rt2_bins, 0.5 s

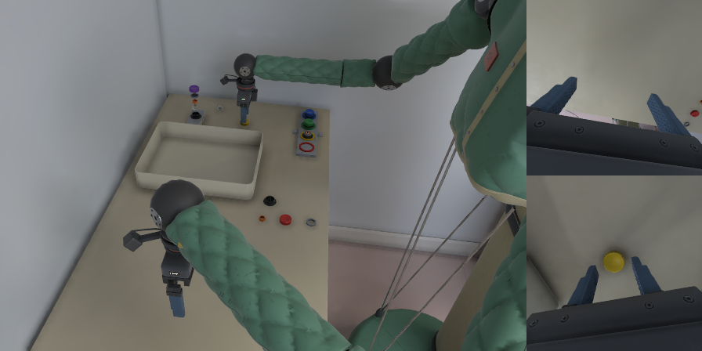R 742 -586 837, 0 0 -100, 0 -100 0, 52. L 716 368 1076, 0 0 -100, 0 -100 0, 110. Base. Camera 543 867 1803, 6 -75 -65, -99 -12 4

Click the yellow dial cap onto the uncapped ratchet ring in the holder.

0 128 128 114 128 128 128 134 128 128 128 128 128 128 0 128 128 128
